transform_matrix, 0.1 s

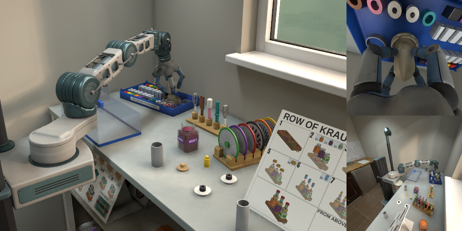R 773 336 77, 28 10 -95, 37 91 21, 50, tips 0 -34 157, 34 0 157, 0 35 158, -35 0 158. Base. Camera -302 -1128 701, 55 74 -39, 80 -60 -1
matrix: -0.886 0.367 0.284 0.773 0.408 0.907 0.103 0.336 -0.220 0.207 -0.953 0.077; gripper: 0.050; thumb: 0.000 -0.034 0.157; index: 0.034 0.000 0.157; middle: 0.000 0.035 0.158; ring: -0.035 0.000 0.158
base: 0.000 0.000 0.000

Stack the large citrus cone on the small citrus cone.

matrix: -0.886 0.366 0.285 0.773 0.408 0.907 0.104 0.336 -0.221 0.208 -0.953 0.066; gripper: 0.035; thumb: 0.000 -0.030 0.156; index: 0.028 0.000 0.156; middle: 0.000 0.026 0.155; ring: -0.027 0.000 0.155
